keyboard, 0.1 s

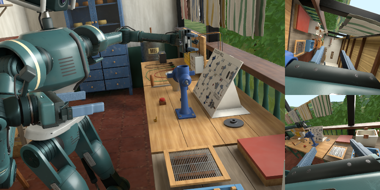R -153 204 585, 84 14 53, 53 -1 -85, 110. L 227 193 1225, 33 -1 -94, 0 -100 1, 52. Base. Camera 560, -4 33 94, 99 11 0

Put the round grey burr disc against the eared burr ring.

B 9 -17 -0.7
